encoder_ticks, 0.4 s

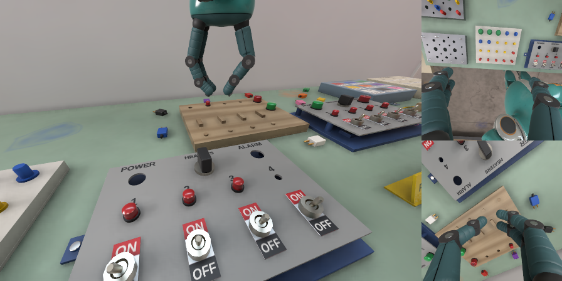R joints 85 51 -58 103 88 -99 11, 454 -126 119, 0 0 -100, 53 85 0, 16, tips 0 -17 145, 12 16 146, -12 16 147. L joints 15 138 24 103 -37 99 -59, 306 315 392, 1 0 -100, 0 -100 0, 126, tips 0 75 145, 12 -74 147, -12 -74 147. Torso joints 473. Base. Head -18 33. Camera 193 -27 184, 80 -26 -55, -30 -95 0
3014,2626,1387,3220,3054,918,2173,16,0,-17,145,12,16,146,-12,16,147,2220,3615,2323,3221,1628,3173,1379,126,0,75,145,12,-74,147,-12,-74,147,473,0,0,2048,1846,2424

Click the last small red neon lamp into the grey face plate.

3073,2532,1352,2865,3010,939,2186,17,0,-17,145,12,16,146,-12,16,147,2221,3615,2323,3220,1628,3174,1379,126,0,75,145,12,-74,147,-12,-74,147,472,0,0,2048,1846,2422
